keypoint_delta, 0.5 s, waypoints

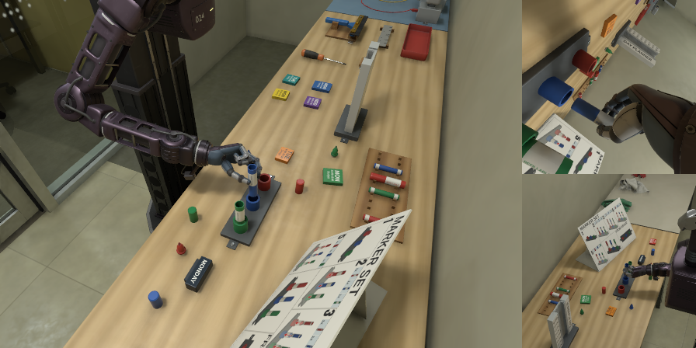R -11 574 532, 68 19 -70, 72 -2 69, 17, tips 13 24 104, 20 53 106, 5 53 105, -9 35 47, -18 35 43. Base. Camera 695, 1 73 69, 100 -2 0

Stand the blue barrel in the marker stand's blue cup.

R501526499511499511490500491t501512497i499493498m499494498r501499501l501499501 B500500500
